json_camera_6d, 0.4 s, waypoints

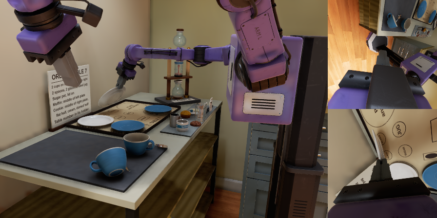R -232 -122 1539, -42 74 53, 67 65 -37, 4. L -175 -57 559, 13 68 72, 36 -71 61, 0. Base. Camera 464, 2 -96 -26
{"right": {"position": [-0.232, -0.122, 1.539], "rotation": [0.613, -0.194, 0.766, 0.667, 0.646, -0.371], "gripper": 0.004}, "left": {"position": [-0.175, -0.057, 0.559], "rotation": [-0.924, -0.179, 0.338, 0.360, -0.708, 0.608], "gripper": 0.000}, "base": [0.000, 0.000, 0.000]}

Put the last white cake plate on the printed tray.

{"right": {"position": [-0.166, -0.149, 1.695], "rotation": [0.887, -0.102, 0.450, 0.378, 0.719, -0.583], "gripper": 0.000}, "left": {"position": [-0.174, -0.057, 0.558], "rotation": [-0.924, -0.181, 0.338, 0.361, -0.708, 0.607], "gripper": 0.000}, "base": [0.000, 0.000, 0.000]}
